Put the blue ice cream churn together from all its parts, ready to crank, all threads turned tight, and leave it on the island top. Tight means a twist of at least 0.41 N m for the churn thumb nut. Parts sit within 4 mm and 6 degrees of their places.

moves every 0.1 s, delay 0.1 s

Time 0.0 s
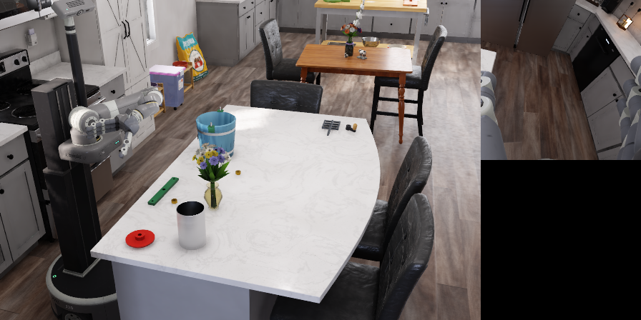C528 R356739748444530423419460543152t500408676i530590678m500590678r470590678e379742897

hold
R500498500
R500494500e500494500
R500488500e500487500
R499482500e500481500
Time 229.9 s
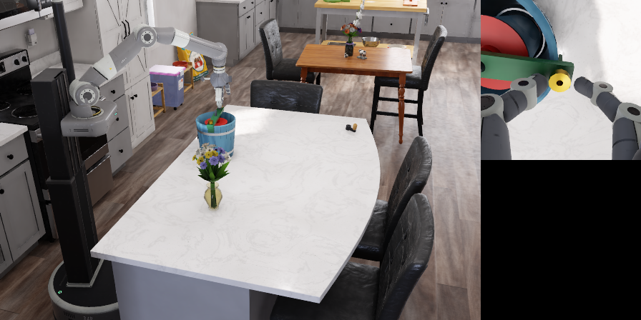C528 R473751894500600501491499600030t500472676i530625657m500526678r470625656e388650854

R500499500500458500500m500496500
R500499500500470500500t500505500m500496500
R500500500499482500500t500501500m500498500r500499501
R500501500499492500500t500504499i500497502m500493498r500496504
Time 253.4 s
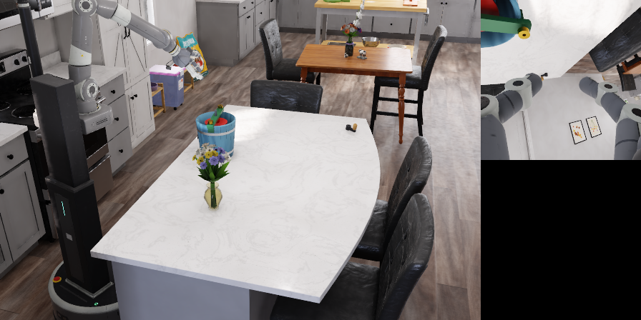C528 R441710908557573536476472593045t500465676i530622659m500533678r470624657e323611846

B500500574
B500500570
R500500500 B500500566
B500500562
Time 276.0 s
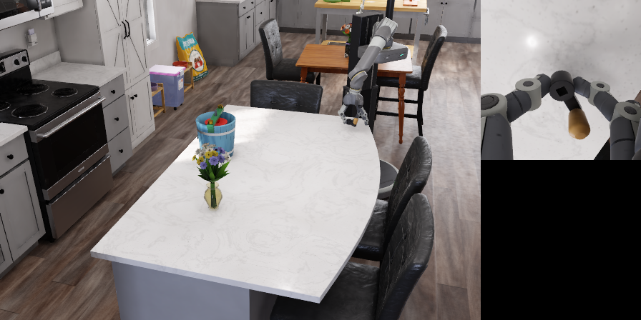C528 R658793941490599503599509511022t500477675i530605672m500523677r470596676e718672999

R500453501491516503500e521463513
R500453500491516503500i500496502
R500453501491516503500i500495502
R501453502491515503500
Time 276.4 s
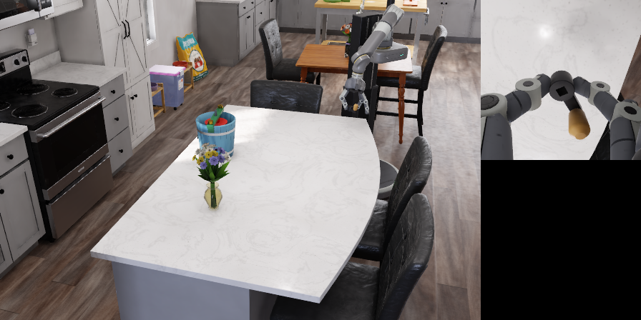C528 R658772941485599492598514486022t500477675i530601674m500523677r470595676e726656999

R501453501490515502500i500496502
R501453501490516501500i500497501
R500454502490516501500e518476518
R498457503490515501500e518478518
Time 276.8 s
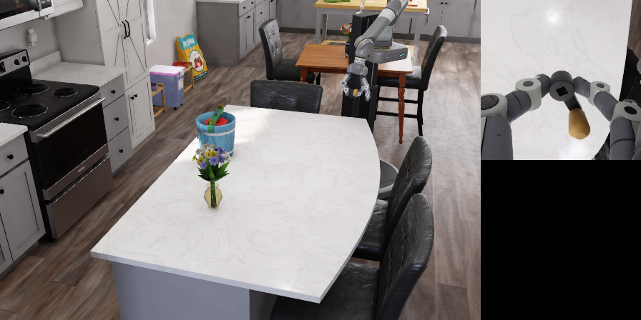C528 R658751942479596481591512460022t500477675i530595676m500523677r470595676e734643999

R497461506490514501500e514479519
R494464510489514500500e511479521
R491468514488515499500
R489473517489515499500
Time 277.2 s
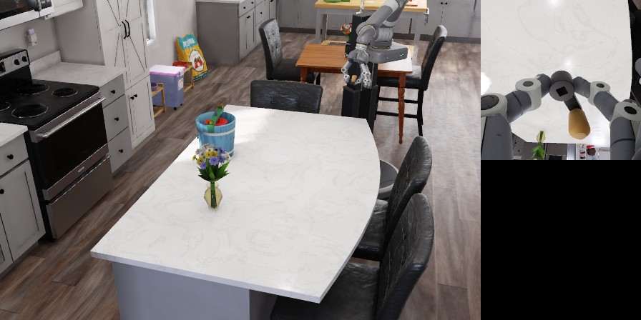C528 R656734945474592470580503440022t500477675i530595676m500523677r470595676e739634999

R487479521489514499500
R483484525488514498500
R479489531488514498500
R476495535488513498500
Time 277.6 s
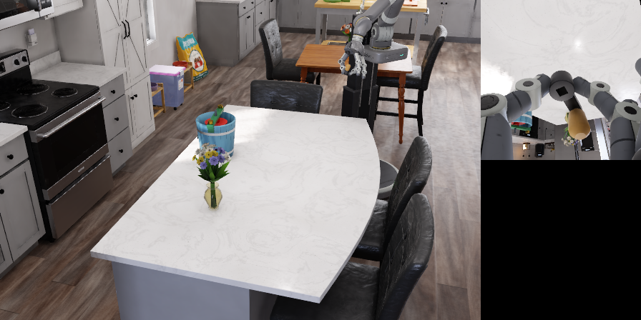C528 R649726954469586460564489424022t500477675i530595676m500523677r470595676e738625999

R475500536487513497500
R476504535487513497500e478485529
R479506532488511497500e477488526
R484509524489509497500
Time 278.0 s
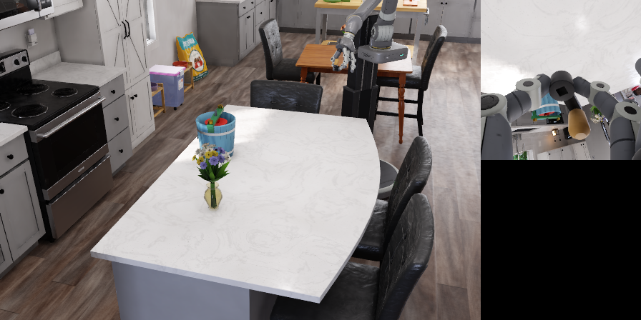C528 R638726969464579451547470417022t500477675i530595676m500523677r470595676e728618999

R487510518491509497500
R492512512493507497500
R497513506494505498500
R499509503
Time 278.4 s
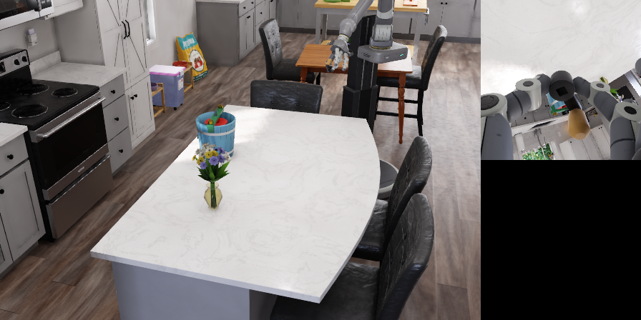C528 R633731976461574446536458417022t500477675i530595676m500523677r470595677e719617999

R500503501499501500500
hold
hold
hold
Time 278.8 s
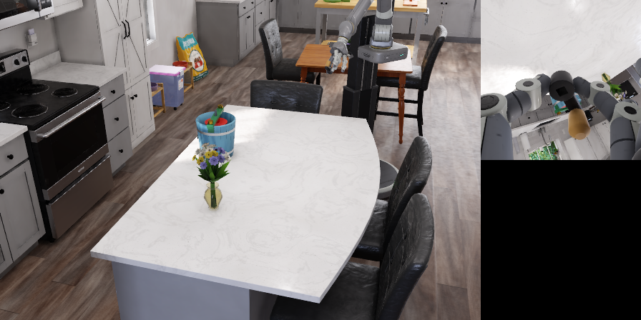C528 R632732976460573445534456417022t500477675i530595676m500523677r470595677e719617999

B498500502
B494500505
B488500509
B483500513
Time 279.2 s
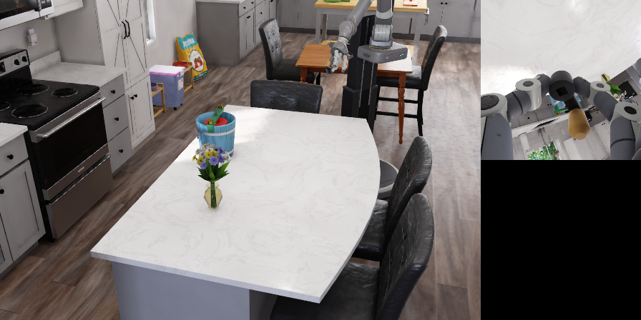C528 R633733977461574445535456417022t500477675i530595676m500523677r470595677e718617999

B479500516
B474500520
B469499524
R500499501 B465499528
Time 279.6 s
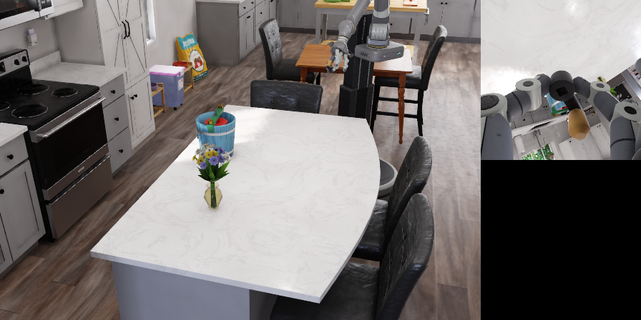C528 R635733981464574443539456419022t500477675i530595676m500523677r470595677e716617999

B460499529
B456499532
B452498536
B449498539
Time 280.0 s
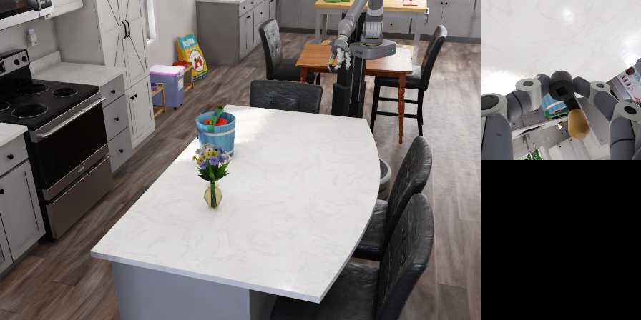C528 R639732988470574439547456423022t500477675i530595676m500523677r470595677e710617999

R501499500 B445498541
B442498543
B439497546
B437497549
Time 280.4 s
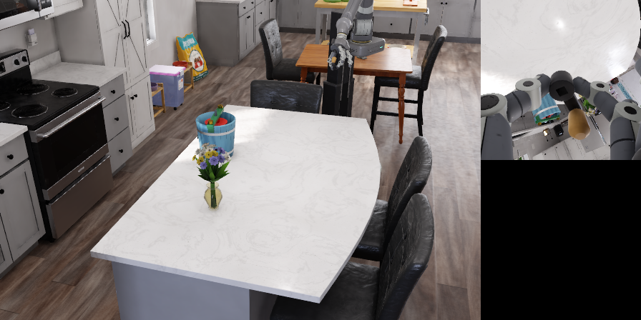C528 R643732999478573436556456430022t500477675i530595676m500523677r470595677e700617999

B434497550
B432497550
B430496552
R500500500 B429496554
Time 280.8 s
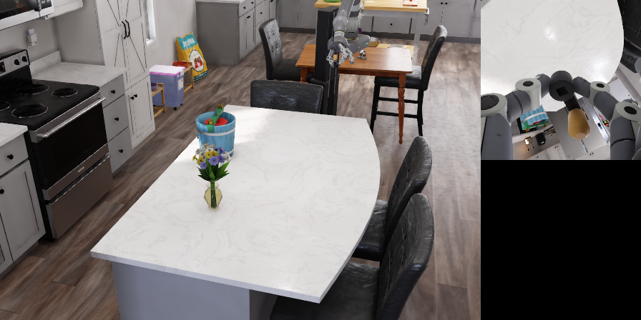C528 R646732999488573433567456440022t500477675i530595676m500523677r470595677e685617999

B428496554
B427496554
B426496555
B426496555
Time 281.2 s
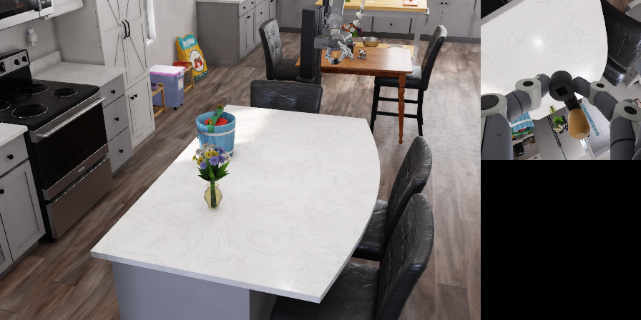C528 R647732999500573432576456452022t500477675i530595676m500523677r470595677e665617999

B426496555
B427496554
B429496553
B430496553
